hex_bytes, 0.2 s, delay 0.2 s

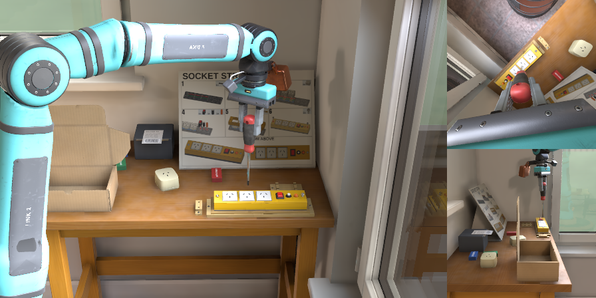R 69 670 1378, -4 100 -5, -85 0 52, 31. Base. Camera 918, 0 47 88, 100 0 0

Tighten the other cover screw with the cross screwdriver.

80A7087FF84E8153A5CD8800800800
